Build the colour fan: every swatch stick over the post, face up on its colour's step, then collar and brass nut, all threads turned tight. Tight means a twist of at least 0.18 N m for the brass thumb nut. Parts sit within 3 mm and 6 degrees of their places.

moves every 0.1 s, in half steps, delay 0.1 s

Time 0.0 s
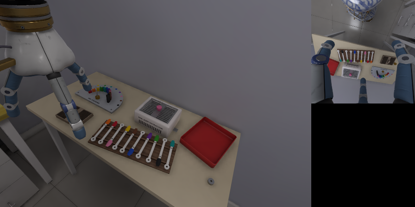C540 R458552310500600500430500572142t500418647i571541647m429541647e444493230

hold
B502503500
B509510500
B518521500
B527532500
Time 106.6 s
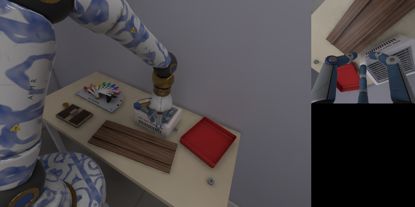C540 R515610358501600499502501600034t500475647i521512646m478513646e463502314

R586500424499488498500e535510490
R586500424500488500500
R585500426500488500500
R586500424500490500500
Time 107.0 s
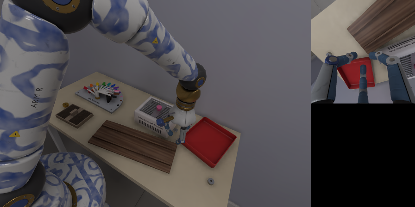C540 R533610343501600500493500600034t500475647i521512646m478513646e471504311

R585500426498490501500
R585504426498488501500
R583512427500488500500
R574538435500488497500
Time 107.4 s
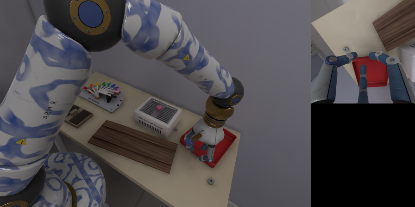C540 R551611327500600500485500599034t500475647i521512646m478513646e482508308

R561562447499490498500
R539576465500490500500
R522576482500492500500
R507556495
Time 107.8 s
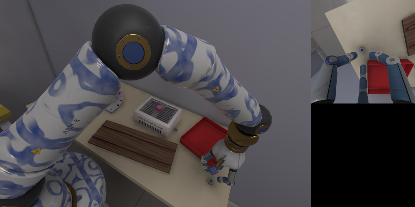C540 R564622316499600500477500597034t500475647i521512646m478513646e495517305

R500536500499498498500
R498516501
hold
hold
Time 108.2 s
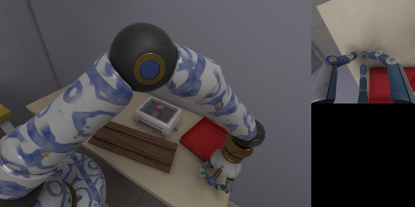C540 R565630315500600500475500597034t500475647i521512646m478513646e499521306

hold
R501508504
R501518509
R500524507
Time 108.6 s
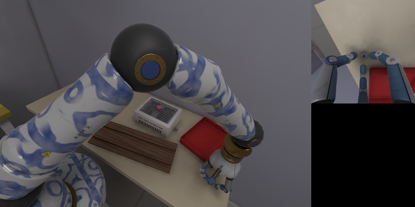C540 R565632316500600500475500597034t500475647i521512646m478513646e499521306

R501524504
R501518502
R500512500e503506508
hold
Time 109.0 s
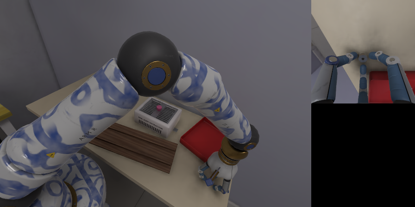C540 R565636317500600500475500597034t500475647i521512646m478513646e501524307

hold
R500500500
Rt500505500i496498500m504497500
hold
Rt500505500i496498500
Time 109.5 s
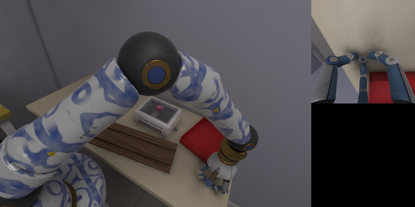C540 R565637317500600500475500597029t500478647i520512646m480512646e501524308

Rt500505500i496498500m504498500
Ri496498500m504498500
Rt500502499i498499499m502499499
Rt500504498i496497498m505497498
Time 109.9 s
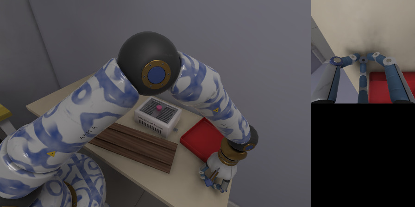C540 R565637317500600500475500597020t500483647i516510647m484509647e501524308

Rt500503498m504498498
R500492500t500503499
R500478500
R500454500502496499500
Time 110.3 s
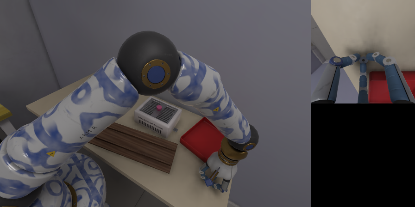C540 R565636317500600500475500597019t500483646i515509646m485509646e501524308

R498426501500490500500
R490406507500486500500
R475400520500484500500t500503499i496498498m504497498
R454416535500482500500t500504499i495498498
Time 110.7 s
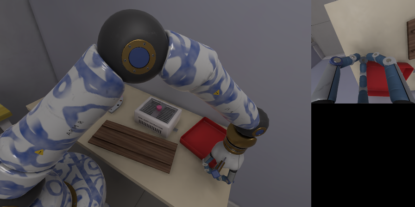C540 R563620318501600500468500595019t500483646i515509646m485509646e495517306

R434442552500482503500
R421468565500480503500m505497498
R413488571501482502500
R412498572500482500500
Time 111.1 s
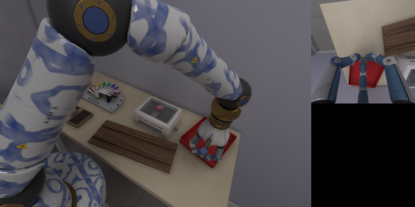C540 R549609329500600500455500590018t500484647i515509646m485509646e483508306

R412500572500482500500
R413500571500480503500
R412500570500480503500
R413500571501482502500
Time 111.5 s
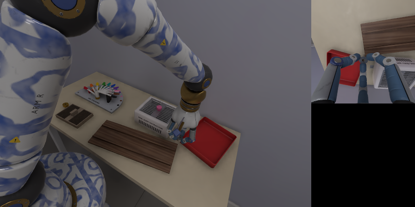C540 R531609344500600500444500583018t500484647i515509646m485509646e473503307

R412500572501482502500e460490516
R413500571500482500500
R413500571500482500500
R412500570501482502500
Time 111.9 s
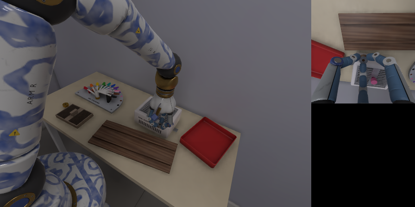C540 R512609359501600500433501575018t500484647i515509646m485509646e465501311

R412498570501480502500
R413498571501480502500
R413500571501482502500
R412500572500482500500
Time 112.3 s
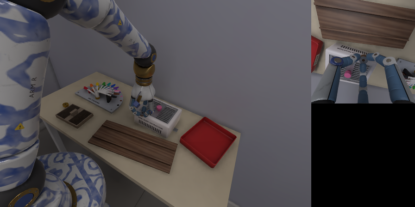C540 R494609373500600500424500565018t500484647i515509646m485509646e459501314

R412500572500482500500
R412500572501482502500
R413500571501482502500
R414500568500482500500
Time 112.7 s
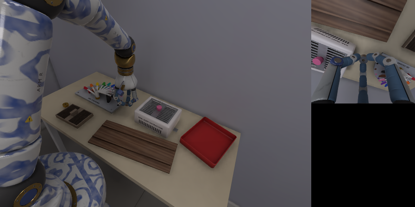C540 R476609388500600500416500554018t500484647i515509646m485509646e455503321

R413498571500480500500
R413498571501480502500
R410500571503482500500
R410500571503482500500e467530547
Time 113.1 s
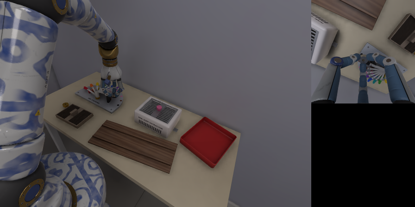C540 R457609402500600499409501542018t500484647i515509646m485509646e451508330

R412500570501482502500
R416500569501482502500
R419500565500482500500
R433504555502484499500
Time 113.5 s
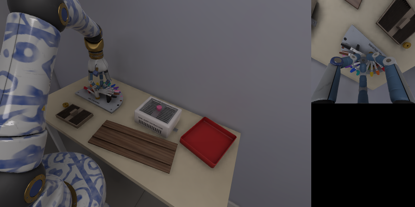C540 R439609417500600499405500530018t500484647i515509646m485509646e445515340

R453512538503490500500
R475516520501494502500
R489512508
R498508501
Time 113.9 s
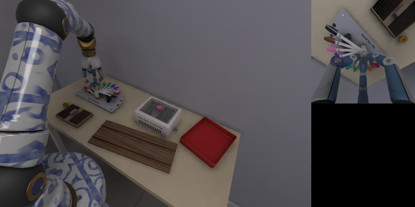C540 R430612424500600499403500523018t500484647i515509646m485509646e441522347

hold
R503502500
hold
hold
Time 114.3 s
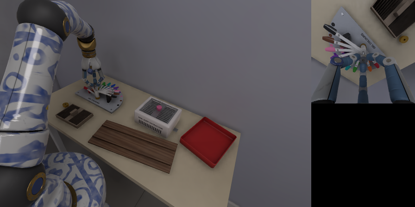C540 R430612424500600500403500523018t500484647i515509646m485509646e441523348

hold
R500504497
R502508496
R502508496
R502506499
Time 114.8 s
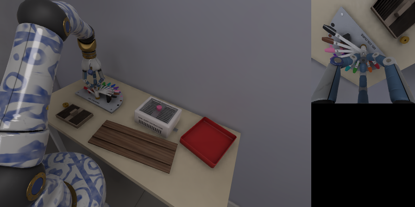C540 R431614423500600500403500523018t500484647i515509646m485509646e441523348

R500508500
R500508500
R502506499
hold
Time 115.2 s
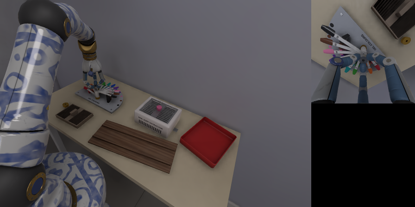C540 R431615423500600500403500523018t500484647i515509646m485509646e441523348

hold
hold
R500506500
R500514500
R500518500
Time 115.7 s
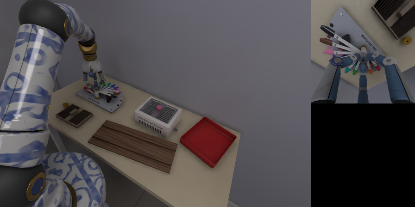C540 R431616423500600500403500523018t500484647i515509646m485509646e441523348

R500518500i497498499m504498498
R500514500t500501500i499499500m501499500
R500508500t500499500i501500500m499500500
Rt500499500i501501500m499501500
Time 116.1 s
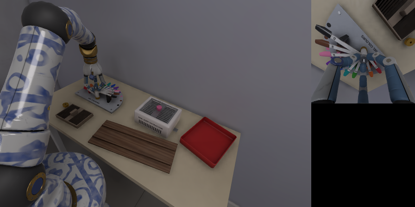C540 R431620423500600500403500523019t500483647i516509646m484509647e441525349

Rt500498500i501501500m498501500
Rt500497500i502501500m498501500
Rt500497500i503502500m497501500
Rt500497500i502501500m498501500
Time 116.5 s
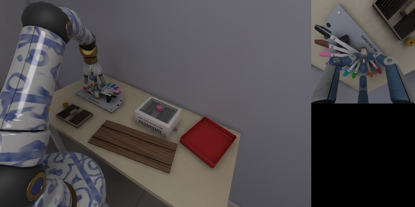C540 R431620423500600500403500523024t500481647i517510646m482510647e441525349

R499498498
R499486498500498500500t500498500
R492472496500494500500t500497500i502501500m498501500
R471456486500484500500t500494500i505503500m495503500
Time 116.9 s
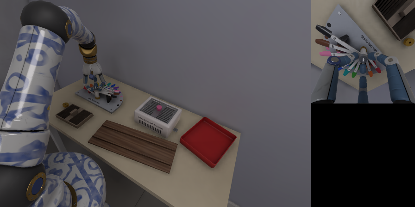C540 R431618423500600500403500523028t500478647i519511646m481511647e441524349

R444452476500472500500
R420466463500466500500
R406488457500462500500
R400502456500460500500i501500500
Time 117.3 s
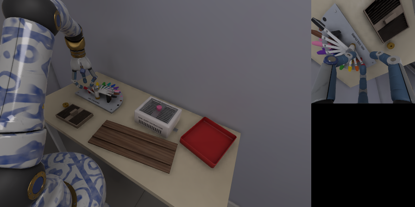C540 R418611418500600500400500503039t500472647i523514646m476514647e438519344

R400512456500462500500
R412536462500462500500
R428562468498462501500
R455576478498466501500
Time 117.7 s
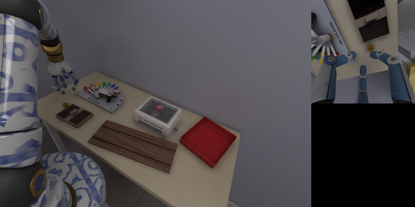C540 R399616409500600500403501475040t500472647i524514646m476514647e431517342

R476574487500472500500e483526522
R492556496500480500500e488522518
R497536500
R501516502501496502500
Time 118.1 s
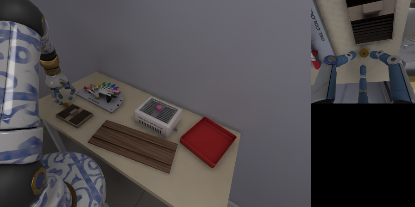C540 R394629406500600500409500458040t500472647i524514646m476514647e428522346

hold
hold
hold
hold
R499508496
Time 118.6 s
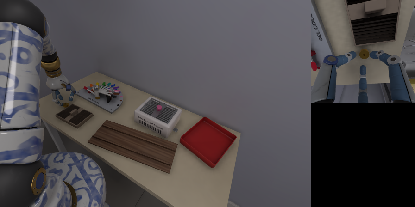C540 R394630407500600500410500457040t500472647i524514646m476514647e428523347

R500518493
R501524494
R500524497
R500518500
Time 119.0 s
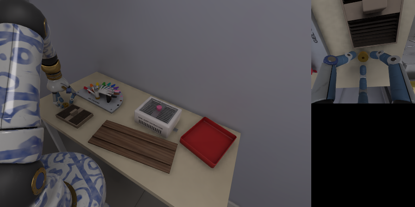C540 R394634406500600500410500457040t500472647i524514646m476514647e428524348

R500512500t500504500i498499500m503499500
Rt500506500i496498500m504498500
Rt500506500i496498500m504498500
Rt500506500i496498500m504497500
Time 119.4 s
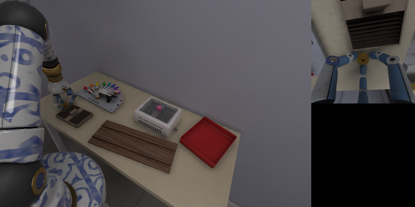C540 R394636406500600500410500457033t500477647i522513646m478513647e427525349

Ri496498500m504497500
Ri496498500m504498500
Rt500503499i497498499m503498499
Rt500507497i493496497m507496497
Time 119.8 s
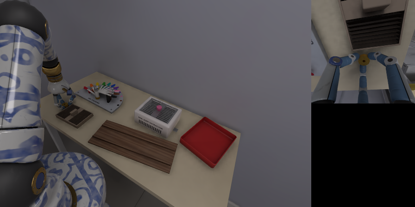C540 R394636406500600500410500457025t500481647i519511647m482510647e427525349

R500498500i493496496m507496496
R502486499
R502470499500498500500i493495496m507496496
R502448499500486500500
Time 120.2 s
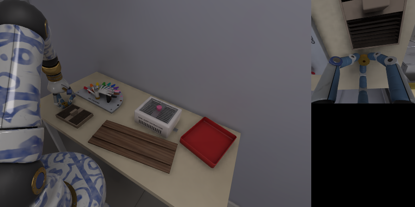C540 R394635406500600500410500457023t500482647i518511646m482510646e427525348

R501428502500474500500t500506497
R508418504499462498500
R519418509499456498500t500507497i492495497m508496497
R536430516500454500500t500508497i491495496m509495496
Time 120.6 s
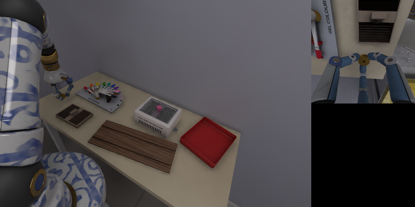C540 R395620406500600500421500439023t500482646i518510646m483510646e431520344

R553444524498454501500i490494496m510495496
R567462533497454500500i490494495
R573480537499454498500
R578492538500454500500
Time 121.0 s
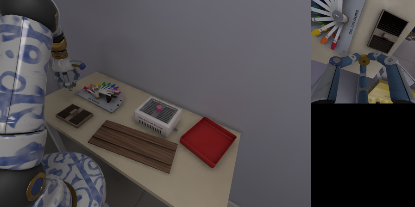C540 R407610412500600500445500417023t500482646i518511646m483510646e438517343

R578498538500454500500
R578500538500456500500
R571500535500458500500
R560500529500466500500
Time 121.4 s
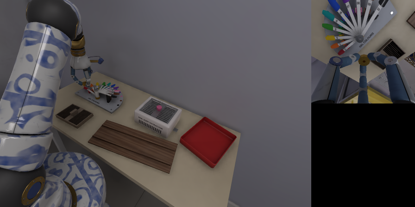C540 R422609420500600500474500403023t500482646i518511646m483510646e447521346

R544502520500476500500
R524504510500486497500
R508506504
hold
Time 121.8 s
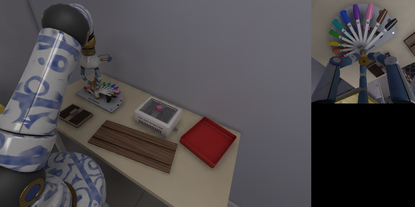C540 R430610423500600500490500401023t500482646i518511646m483510646e452525348

R500502500
hold
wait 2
R500504500
R501510502
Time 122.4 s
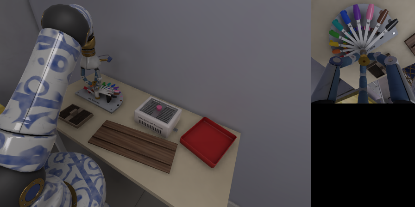C540 R430610424500600500489500401023t500482646i518511646m483510646e452525348

R501514502
R501514502
R501512502
R501510502
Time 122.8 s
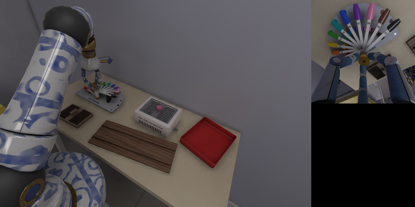C540 R430613424500600500489500401023t500482646i518511646m483510646e452526349

R500508500
R499508498
R500506500
hold
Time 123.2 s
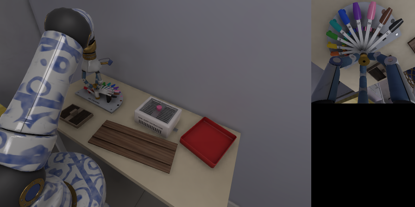C540 R430615424500600500489500401023t500482646i518511646m483510646e452527350

hold
hold
R499502498
R500504500
R500506500
